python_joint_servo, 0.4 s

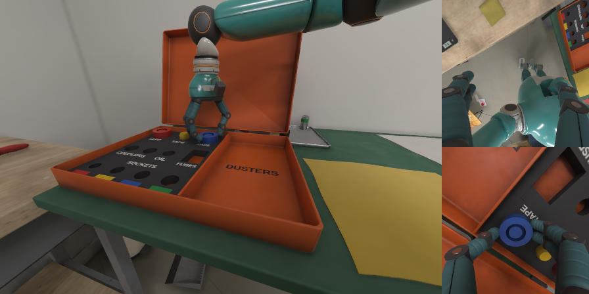R joints 85 73 -75 97 95 -82 -34, 484 -304 946, 0 -1 -100, 24 97 0, 50, tips 0 -34 145, 12 32 146, -12 34 146. L joints -5 147 57 84 -32 113 -47, 290 234 1352, 0 0 -100, 0 -100 0, 126, tips 0 75 145, 12 -74 147, -12 -74 147. Torso joints 479. Base. Head -43 23. Camera 176 -63 1070, 67 -63 -39, -68 -73 0
right.servo_j([1.475, 1.270, -1.315, 1.689, 1.650, -1.437, -0.591])
right.gripper.move(0.050)
right.move_thumb(0.000, -0.034, 0.145)
right.move_index(0.012, 0.032, 0.146)
right.move_middle(-0.012, 0.034, 0.146)
left.servo_j([-0.082, 2.557, 0.987, 1.472, -0.561, 1.977, -0.824])
left.gripper.move(0.126)
left.move_thumb(0.000, 0.075, 0.145)
left.move_index(0.012, -0.074, 0.147)
left.move_middle(-0.012, -0.074, 0.147)
torso.move(0.479)
base.move(0.000, 0.000, 0.000)
head.move(-0.750, 0.400)

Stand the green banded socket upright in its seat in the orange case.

right.gripper.move(0.064)
right.move_thumb(0.000, -0.041, 0.145)
right.move_index(0.012, 0.040, 0.146)
right.move_middle(-0.012, 0.040, 0.146)
